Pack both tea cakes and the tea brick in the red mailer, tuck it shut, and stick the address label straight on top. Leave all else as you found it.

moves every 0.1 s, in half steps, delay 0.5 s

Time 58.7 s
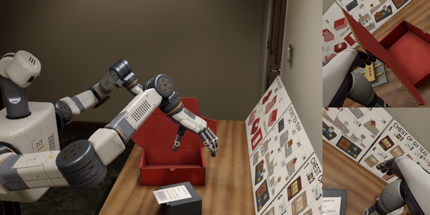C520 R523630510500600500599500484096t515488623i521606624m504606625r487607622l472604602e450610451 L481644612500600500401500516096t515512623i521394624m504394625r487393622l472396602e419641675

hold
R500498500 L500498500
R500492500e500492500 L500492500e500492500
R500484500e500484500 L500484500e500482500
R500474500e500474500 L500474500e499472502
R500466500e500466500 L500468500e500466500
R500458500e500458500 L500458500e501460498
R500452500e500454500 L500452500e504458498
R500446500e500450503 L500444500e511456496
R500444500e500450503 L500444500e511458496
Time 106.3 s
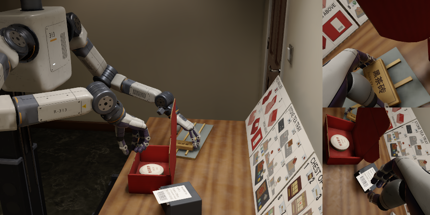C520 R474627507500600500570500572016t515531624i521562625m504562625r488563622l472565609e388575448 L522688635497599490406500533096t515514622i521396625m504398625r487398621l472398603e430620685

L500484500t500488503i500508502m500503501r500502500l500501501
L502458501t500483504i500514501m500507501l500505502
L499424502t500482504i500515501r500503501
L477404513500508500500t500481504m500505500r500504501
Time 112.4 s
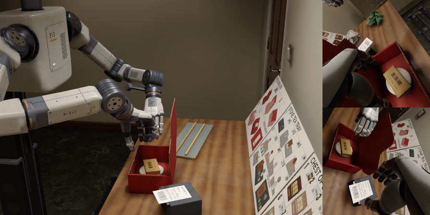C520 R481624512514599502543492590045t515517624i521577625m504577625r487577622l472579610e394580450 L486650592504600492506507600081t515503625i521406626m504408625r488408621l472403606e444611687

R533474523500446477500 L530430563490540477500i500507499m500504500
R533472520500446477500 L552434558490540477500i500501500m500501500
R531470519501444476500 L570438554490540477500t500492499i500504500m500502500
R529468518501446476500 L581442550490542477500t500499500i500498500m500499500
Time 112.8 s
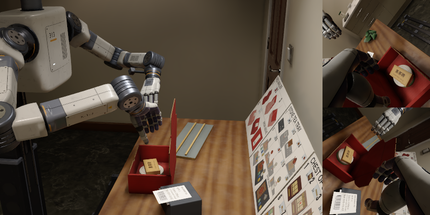C520 R488619518528595511504487599046t515516624i521577625m504577625r487578622l472580610e404586454 L486634606517597482535511593057t515493625i521420626m504421625r488421621l473416609e442599700

R528466519500448477500 L581446545490540477500i500498500m500499500
R523470516499454482500e553484526 L572454538492534478500
R517478513499464484500 L555466530495526484500
R509488507499480492500 L531480516
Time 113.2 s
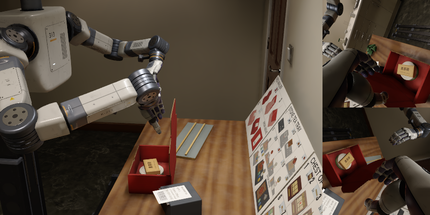C520 R494614523536590523465490593046t515516624i521577625m504577625r487578622l472580610e416589460 L491619618526591469561509579045t515485625i521425625m504424625r488422621l473420609e441591706

L511492506500506497500
hold
R498500499
hold
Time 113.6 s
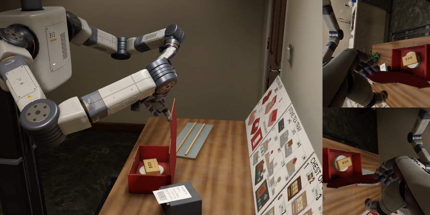C520 R500607527539584539432498573046t515516624i521577625m504577625r487578622l472580610e429587467 L508608627530584454582502557045t515483625i521423625m504423625r488422621l473420609e451589700

R500504500 L500504500
R500514500e498514499 L500514500e500514500
R500528500e498530499 L500528500e500530500
R500544500e500544500 L500544500e500546500
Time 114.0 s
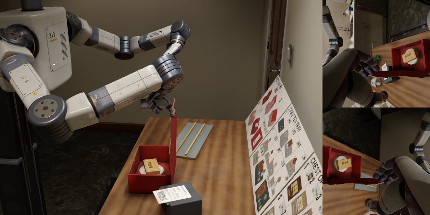C520 R501606528538583541427500569046t515516624i521577625m504577625r487578622l472580610e431586468 L510606629530582452585501553045t515483625i521423625m504423625r488422621l473420609e453589699

R501554498e497550500 L501554498e498550499
R500558500e497552500 L501558498e497550500
R500552500e497550500 L500554500e497550500
R500548500e500548500 L499548502e499548502
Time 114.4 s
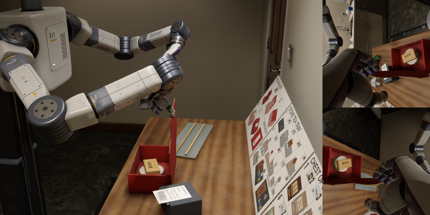C520 R501607528539583541428500569046t515516624i521577625m504577625r487578622l472580610e430587468 L510607629530583452585500553045t515483625i521423625m504423625r488422621l473420609e452589699

R500548500e500548500 L500546500e500548500
R500550500e500548500 L500548500e500548500
R500546500e500546500 L500546500e500546500
R500542500e500544500 L500544500e500544500
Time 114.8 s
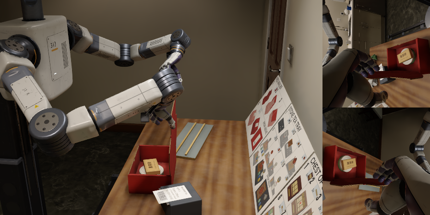C520 R501617528539583540428500569046t515516624i521577625m504577625r487578622l472580610e430596468 L510617628530583452585501553045t515483625i521423625m504423625r488422621l473420609e452599699

R500542500e500544500 L500542500e500544500
R500534500e501542498 L500534500e503542500
R500522500e503530500 L500522500e503530500
hold
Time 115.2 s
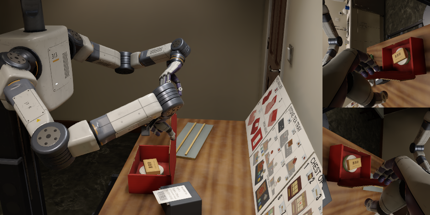C520 R501627528539583540428500569046t515516624i521577625m504577625r487578622l472580610e430606468 L510627628530583452585500553045t515483625i521423625m504423625r488422621l473420609e452608699

L500500500
hold
hold
hold
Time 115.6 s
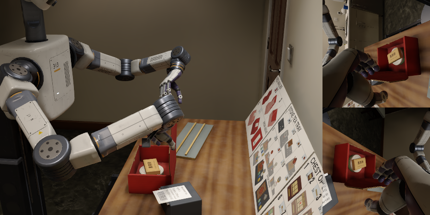C520 R501635528539583541428500569046t515516624i521577625m504577625r487578622l472580610e430616468 L510635628530583452585500553045t515483625i521423625m504423625r488422621l473420609e452618699

R503520512t500504500i500496500m500496500r500496500l500497500 L503520487t500496500i500504500m500504500r500504500l500504500
R505538526t500509499m500497499l500496500 L502538474t500491499m500502500
R506550535t500503500m500497500l500497500 L501550466t500497500m500503500
R508550532501500498500t500509499i500496500m500497500 L503550467t500490498i500505499m500503499
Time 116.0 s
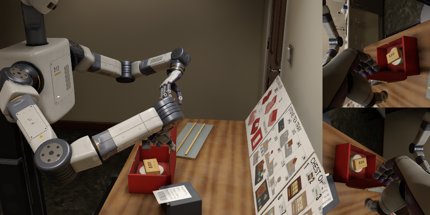C520 R501636528539583540428500569046t515516624i521577625m504577625r487578622l472580610e431616468 L510636628530583452585500553045t515483625i521423625m504423625r488422621l473420609e452619699

R508550532t500498501i501500500m500501500 L504550465t500502500i500501500m500501500
R505546529i500501500m500499500 L502546468501500498500i500499500
R503530520m500501500 L502530478
R501512508
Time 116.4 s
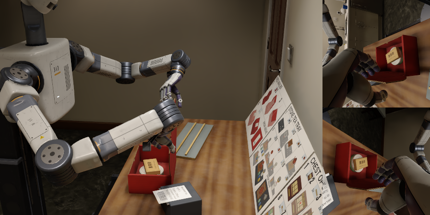C520 R501639530538583540428500569039t515520624i521574625m504575625r487575622l472577610e431618469 L510639626530583452585501553039t515480625i521426625m504425625r488425622l473423609e453620698

hold
hold
Rt500506500i500496500m500495500r500494500l500496500 Lt500496500i500504500m500505500r500505500l500505500
hold
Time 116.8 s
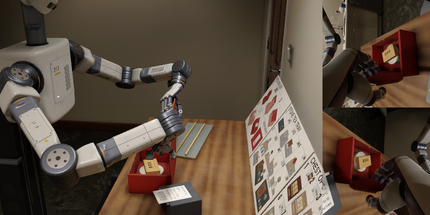C520 R503649536539583541428500569036t515522624i521573625m504574625r487574622l472576610e432623473 L511649619530583452585500553035t515477624i521428625m504427625r488426622l473424609e453625694

Ri500496500m500495500r500494500l500496500 Lt500496500i500504500m500505500r500505500l500505500
Rt500505500i500496500m500495500r500494500l500495500 Lt500496500i500504500m500505500r500505500l500505500
Rt500504500i500496500m500495500r500494500l500495500 Li500504500m500505500r500505500l500505500
Rt500504500i500496500m500495500r500494500l500494500 Lt500497500i500504500m500505500r500505500l500505500
